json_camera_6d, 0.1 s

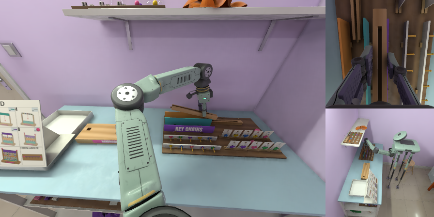R 241 20 642, 24 79 56, -5 59 -80, 24. Base. Head 3 36. Camera 555, 0 -81 -59
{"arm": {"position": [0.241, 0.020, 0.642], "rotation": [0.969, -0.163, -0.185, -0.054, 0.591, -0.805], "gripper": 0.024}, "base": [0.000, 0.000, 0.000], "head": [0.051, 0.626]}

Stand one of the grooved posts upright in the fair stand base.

{"arm": {"position": [0.177, 0.016, 0.637], "rotation": [0.991, -0.067, -0.113, -0.054, 0.579, -0.814], "gripper": 0.012}, "base": [0.000, 0.000, 0.000], "head": [0.051, 0.626]}
